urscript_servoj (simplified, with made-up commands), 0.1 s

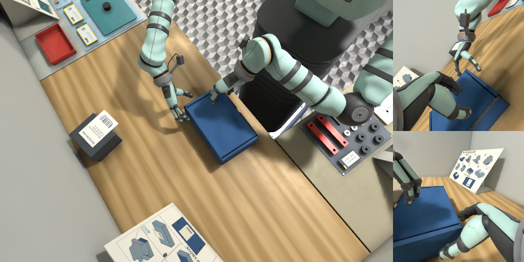R joints 51 41 -54 68 124 -56 3, 524 -107 64, -38 49 -78, 82 58 -3, 73, tips 13 -4 105, 17 82 106, 3 82 105. L joints 48 19 -56 109 50 -106 91, 436 -34 120, 5 -1 -100, -95 31 -6, 36, tips 12 -15 105, 18 -63 105, 3 -64 105. Torso joints 311. Base. Camera 730 184 841, -20 -26 -95, -69 72 -5
right: servoj([0.8829, 0.7104, -0.9506, 1.1896, 2.1587, -0.9717, 0.0579])
right: rq_move(23)
right: set_thumb([0.013, -0.004, 0.105])
right: set_index([0.017, 0.082, 0.106])
right: set_middle([0.003, 0.082, 0.105])
left: servoj([0.8406, 0.3360, -0.9713, 1.8979, 0.8658, -1.8586, 1.5799])
left: rq_move(140)
left: set_thumb([0.012, -0.015, 0.105])
left: set_index([0.018, -0.063, 0.105])
left: set_middle([0.003, -0.064, 0.105])
set_torso([0.311])
set_base([0.000, 0.000, 0.0000])

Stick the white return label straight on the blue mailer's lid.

right: servoj([1.0057, 0.6923, -1.0027, 1.1176, 2.1418, -1.1487, 0.0177])
right: rq_move(67)
right: set_thumb([0.013, 0.008, 0.105])
right: set_index([0.017, 0.085, 0.105])
right: set_middle([0.003, 0.070, 0.105])
left: servoj([0.8517, 0.4413, -0.9761, 1.9415, 0.8442, -1.6320, 1.3794])
left: rq_move(165)
left: set_thumb([0.012, -0.018, 0.105])
left: set_index([0.018, -0.058, 0.105])
left: set_middle([0.003, -0.059, 0.105])
